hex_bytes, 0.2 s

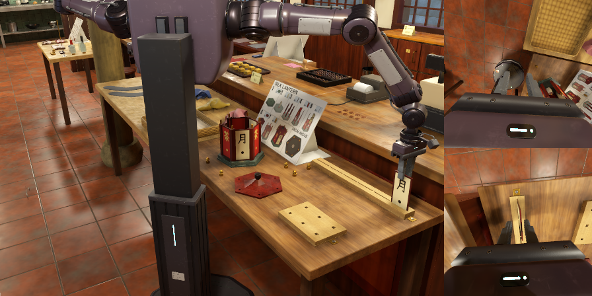R 592 677 1231, 0 100 -1, -88 -1 -47, 26. L -356 424 1790, 1 100 0, 82 0 57, 36. Base. Camera 826, -1 41 91, 100 4 0

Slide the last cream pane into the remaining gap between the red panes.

7FE804844800800800C3D800800800800800800ACA800800800
